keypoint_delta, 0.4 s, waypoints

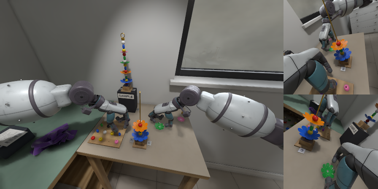R 113 444 414, 0 100 1, -90 0 44, 34, tips 24 21 139, 23 96 140, 9 55 93. L -112 400 348, 7 99 -12, -87 0 -50, 13, tips 21 -34 153, 23 -82 155, 9 -54 93. Base. Head 10 30. Camera 1270, 0 50 87, 100 0 0

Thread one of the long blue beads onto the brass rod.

R500500500504500498496500502t500500500i500500500m500500500 L489517497495500499503500504t500500500i500500500m500500500
